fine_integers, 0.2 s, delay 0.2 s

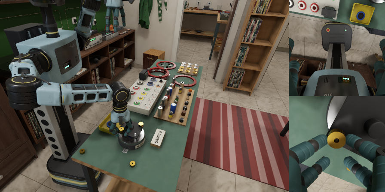R 507 -285 105, 0 1 -100, 94 34 0, 21, tips 19 -19 131, 19 19 131, -19 18 131, -19 -18 131. L 412 0 510, 0 0 -100, 0 -100 0, 112, tips 19 66 131, 19 -66 131, -19 -66 131, -19 66 131. Base. Camera 702 -811 680, -14 82 -56, 98 19 3
50696,-28459,10480,-18053,-25650,-43,2141,1853,-1899,13118,1857,1862,13130,-1857,1798,13068,-1857,-1826,13056,41186,-8,50999,-31391,2,-1,11170,1855,6610,13104,1857,-6608,13104,-1857,-6609,13104,-1857,6614,13102,0,0,0

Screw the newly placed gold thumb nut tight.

50899,-28369,10526,-16854,-26463,-42,173,1889,296,12176,1857,-1336,11484,-1857,-1143,11712,-1857,1029,11694,41189,-39,50995,-31388,3,-11,11170,1855,6610,13104,1857,-6608,13104,-1857,-6609,13104,-1857,6613,13101,5,-2,3
